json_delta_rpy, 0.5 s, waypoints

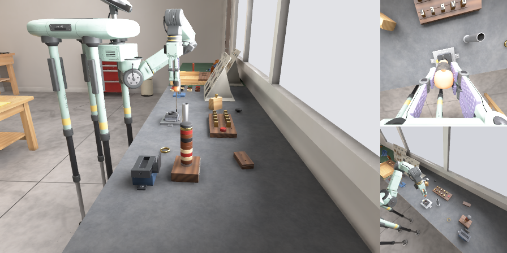R 534 -178 219, 0 0 -100, -2 -100 0, 31. Base. Camera 877 -1285 417, -22 91 -36, 97 24 0

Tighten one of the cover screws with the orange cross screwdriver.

{"arm": {"position": {"x": 2.5, "y": 0.5, "z": -0.5}, "rotation": {"roll": -0.4, "pitch": 0.0, "yaw": 65.0}, "grip": 0.18}, "base": {"forward": 0.0, "left": -0.1, "turn_left": 0.0}}
